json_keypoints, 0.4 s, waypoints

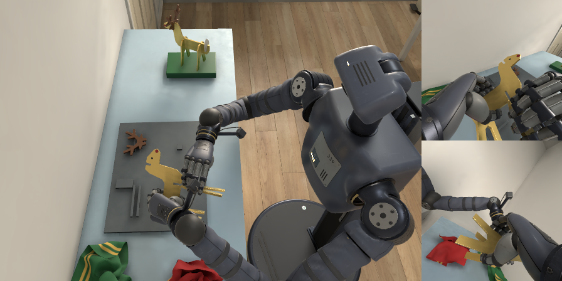R 474 -35 216, 34 68 -65, 28 58 76, 62, tips 15 7 124, 21 85 125, 4 83 126, -13 82 122, -28 80 109. L 564 -42 190, -30 -57 -77, -87 49 -3, 44, tips 16 -16 124, 21 -75 125, 4 -75 126, -12 -75 122, -28 -70 109. Base. Camera 571 470 1153, -14 -57 -81, -97 25 0
{"right": {"points": [433.1, -116.4, 293.4, 462.6, -58.4, 184.7, 485.7, -10.8, 246.9], "thumb": [15.3, 7.3, 124.3], "index": [20.8, 84.6, 125.3], "middle": [3.6, 83.3, 125.6], "ring": [-12.6, 81.7, 121.7], "little": [-27.8, 80.0, 108.9]}, "left": {"points": [599.2, 26.1, 281.9, 535.8, -26.3, 188.8, 591.8, -57.8, 190.6], "thumb": [15.8, -16.0, 124.5], "index": [21.2, -75.4, 125.4], "middle": [4.1, -75.2, 125.8], "ring": [-12.2, -74.8, 122.0], "little": [-27.8, -70.2, 109.2]}, "base": [0.0, 0.0, 0.000]}

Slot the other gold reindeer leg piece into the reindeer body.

{"right": {"points": [455.4, -127.9, 293.2, 487.1, -65.7, 189.9, 506.1, -26.6, 241.1], "thumb": [15.2, 13.0, 124.3], "index": [20.8, 83.2, 125.3], "middle": [3.6, 81.7, 125.5], "ring": [-12.5, 80.5, 121.6]}, "left": {"points": [599.2, 26.1, 282.1, 542.1, -29.9, 189.2, 585.5, -54.3, 190.6], "thumb": [17.5, -43.8, 118.3], "index": [20.8, -59.7, 122.5], "middle": [3.6, -68.1, 124.3], "ring": [-12.1, -71.4, 121.2], "little": [-27.8, -70.0, 109.2]}}
